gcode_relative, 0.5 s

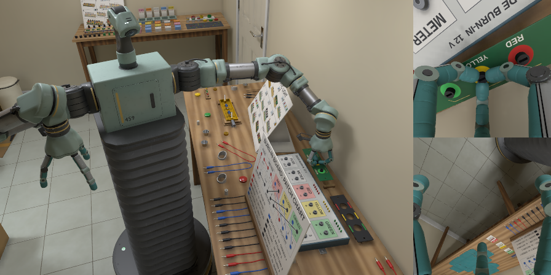R 372 -256 401, 0 0 -100, 0 100 0, 142, tips 0 -82 147, 71 41 147, -71 41 147. L 338 674 64, 0 0 -100, -95 32 0, 10, tips 0 14 132, 12 -6 132, -10 -6 132. Base. Camera 1173 -173 1016, -75 30 -58, 40 91 -4

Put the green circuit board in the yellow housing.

T1 G91 G1 X-0.4 Y-0.1 Z0.1
T2 G91 G1 X-50.7 Y-100.8 Z27.9 A0.1 B0.0 C-16.6 S0.0
